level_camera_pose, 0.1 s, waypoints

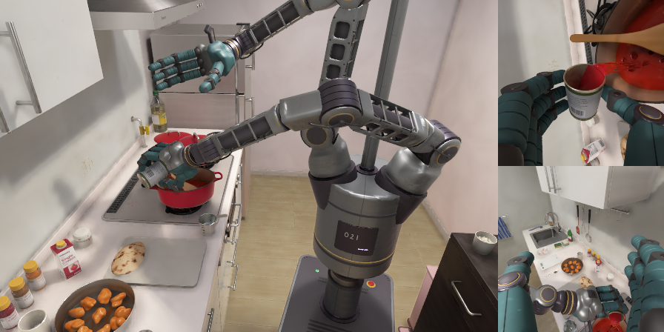R -226 302 1103, -61 23 -76, -78 2 63, 202, tips 0 -119 232, 37 116 235, 0 116 235, -37 116 235. L -378 688 1166, -72 53 45, 50 85 -18, 68, tips 0 55 232, 37 -38 234, 0 -41 234, -37 -39 234. Camera 1763, 0 49 87, 100 0 0
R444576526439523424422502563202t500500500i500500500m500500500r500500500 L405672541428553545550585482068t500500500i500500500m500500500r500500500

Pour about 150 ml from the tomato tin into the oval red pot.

R443576526 L405672543428553545543585469053t500486498i500506499m500507498r500507499
